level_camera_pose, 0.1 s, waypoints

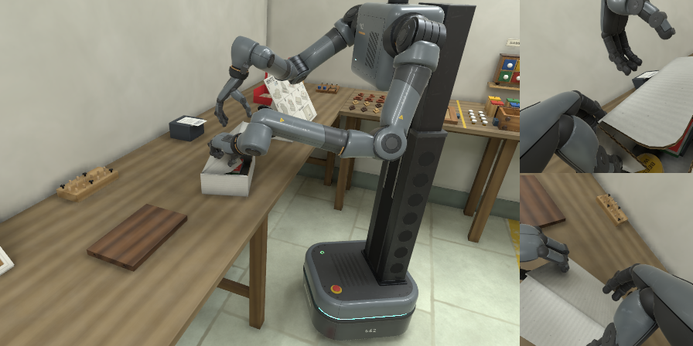R -73 392 1130, 36 93 -3, -93 36 9, 75, tips 17 1 123, 28 93 125, 6 93 125, -17 92 121. L -106 485 1009, -18 88 44, 76 41 -51, 39, tips 17 -19 124, 26 -77 125, 6 -74 124, -13 -40 64. Base. Camera 1395, 1 47 88, 100 -2 0
R482598532536593497407536509075t500500500i500500500m500500500r500500500 L473621502482588544576541449039t500500500i500500500m500500500r500500500 B500500500

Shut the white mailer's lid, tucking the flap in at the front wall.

R482598532536593497407537509076 L474621502482588544576541449038t501499499i500503500 B501500500
